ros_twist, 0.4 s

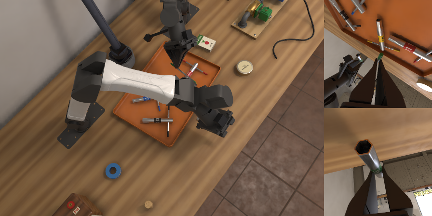R 477 -33 68, 59 11 -80, -6 99 8, 16. L 229 70 101, 61 -40 -69, 8 89 -45, 5. Camera 583 -318 947, -31 25 -92, 77 64 -9

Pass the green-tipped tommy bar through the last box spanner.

right_twist: {linear: {x: -0.082, y: 0.007, z: -0.006}, angular: {x: 0.29, y: 0.39, z: 0.78}}
right_gripper: {position: 0.006}
left_twist: {linear: {x: -0.003, y: -0.002, z: 0.013}, angular: {x: -0.05, y: -0.02, z: -0.01}}
left_gripper: {position: 0.000}
